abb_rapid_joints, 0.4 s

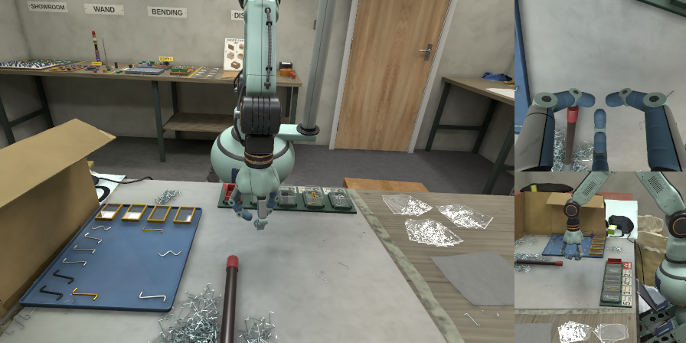R joints -2 21 109 0 40 -71, 438 20 67, -1 1 -100, 28 96 0, 18, tips 0 -17 132, 15 9 133, -15 8 133. Torso joints 168. Base. Camera 1017 14 488, -89 1 -45, -1 100 4
MoveAbsJ [-2.3,20.9,108.7,-0.2,39.8,-71.3], vmax, fine, tool0;
g_MoveTo 18.2;
Set_thumb [0.0,-16.9,132.3];
Set_index [14.9,8.6,132.9];
Set_middle [-14.9,8.3,132.9];
Set_torso [167.7];
Set_base [0.0,0.0,0.0];

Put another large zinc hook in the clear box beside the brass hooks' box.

MoveAbsJ [7.2,30.1,91.5,1.2,47.8,-51.3], vmax, fine, tool0;
g_MoveTo 18.5;
Set_thumb [0.0,-16.9,132.7];
Set_index [15.0,8.6,132.7];
Set_middle [-14.5,8.6,132.4];
